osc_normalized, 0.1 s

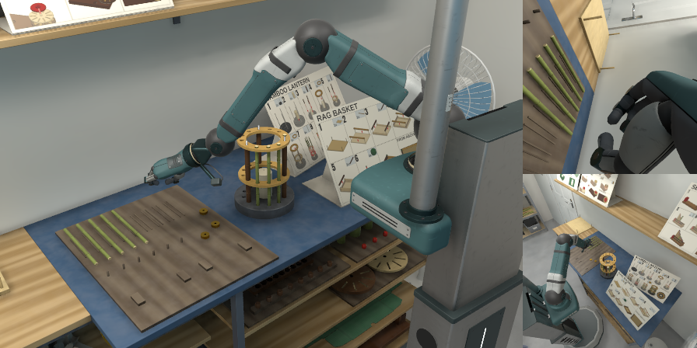R 575 486 1024, 64 2 -77, 16 97 16, 6, tips 17 32 106, 18 62 108, 6 43 74. Base. Camera -671 949 1764, 74 -47 -48, -54 -84 -2

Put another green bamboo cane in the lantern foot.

[0.007, 0.087, -0.045, -0.053, -0.066, 0.068, 0.88, 0.000, 0.000, 0.000, 0.000, 0.000, 0.000, 0.000, 0.000, 0.000, 0.000, 0.000, 0.000]
